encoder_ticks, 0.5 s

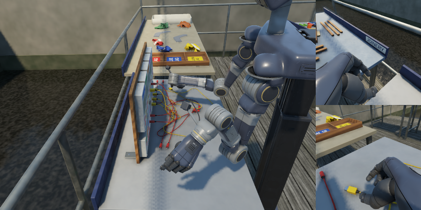R joints 30 31 -33 66 -39 -93 144, 523 -474 61, 47 -48 -74, -68 -73 4, 16, tips 15 25 125, 15 69 125, 6 43 74, -10 40 66, -22 39 59. L joints 26 15 24 131 3 -92 41, 379 460 242, 61 -8 -79, -17 -98 -3, 15, tips 15 -26 124, 15 -68 126, 6 -44 74, -10 -40 66, -21 -39 59. Torso joints 614. Base. Camera 252 985 809, 23 -82 -53, -97 -25 -3
2389,2398,1675,2802,1600,984,3682,16,15,25,125,15,69,125,6,43,74,-10,40,66,-22,39,59,2345,2216,2325,3534,2077,998,2517,15,15,-26,124,15,-68,126,6,-44,74,-10,-40,66,-21,-39,59,614,0,0,2048

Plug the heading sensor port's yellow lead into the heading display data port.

2384,2416,1682,2747,1609,1019,3702,17,15,24,125,15,69,125,6,43,74,-10,40,65,-22,39,59,2345,2216,2325,3534,2077,998,2518,14,15,-26,124,15,-68,126,6,-43,74,-10,-40,65,-21,-39,59,614,0,0,2048
